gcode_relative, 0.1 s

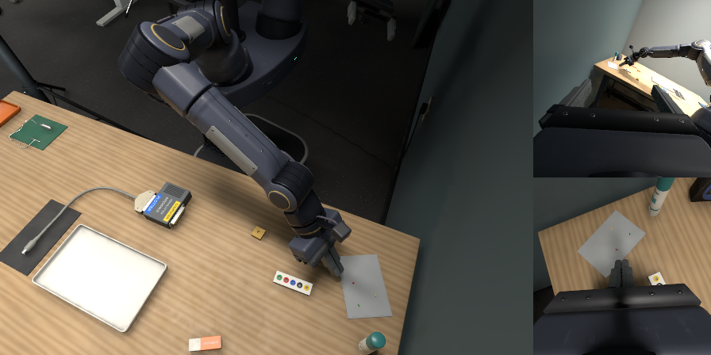R 627 -486 37, 59 -6 -81, -11 -99 0, 1. L 394 99 198, 43 -90 -7, -84 -42 33, 110. Camera 650 -744 695, -34 45 -82, 82 58 -2

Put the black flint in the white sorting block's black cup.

T1 G91 G1 X-8.1 Y-10.8 Z-1.2 A0.2 B-0.1 C-2.9 S0.0
